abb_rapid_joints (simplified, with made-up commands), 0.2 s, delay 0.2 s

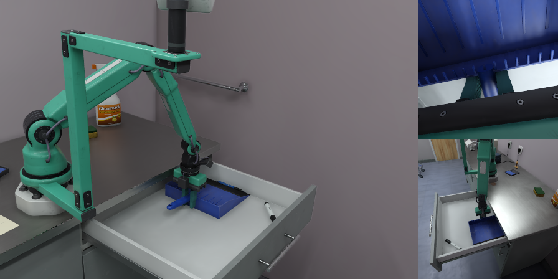R joints 21 53 104 23 -26, 422 -158 21, 1 0 -100, 9 -100 0, 22. Camera -476 -976 758, 71 59 -38, 65 -76 5
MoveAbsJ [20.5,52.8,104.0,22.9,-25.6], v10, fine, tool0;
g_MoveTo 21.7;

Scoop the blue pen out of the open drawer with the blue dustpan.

MoveAbsJ [22.0,49.7,110.4,11.4,-27.0], v300, fine, tool0;
g_MoveTo 0.0;
